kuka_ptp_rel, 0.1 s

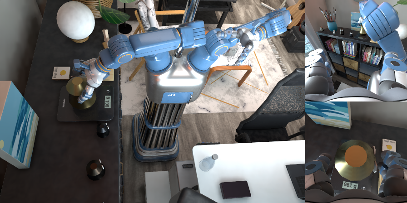R joints -49 60 -124 98 32 54 107, 386 -480 1606, 9 -67 -73, -99 -13 0, 102, tips 0 -63 115, 15 61 117, -15 62 117. L joints -72 -55 -33 134 -2 40 57, 259 105 1675, 35 -91 -20, -93 -37 7, 115, tips 0 72 116, 15 -71 117, -15 -71 117. Torso joints 536. Camera 872 -333 2295, -50 13 -85, 9 99 10

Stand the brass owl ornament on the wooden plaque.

R: PTP_REL {A1 0.21, A2 -0.11, A3 0.19, A4 0.05, A5 0.08, A6 -0.25, A7 -0.10}
R: GRIP(102.5)
L: PTP_REL {A1 -0.02, A2 0.05, A3 -0.01, A4 0.01, A5 0.00, A6 -0.05, A7 0.01}
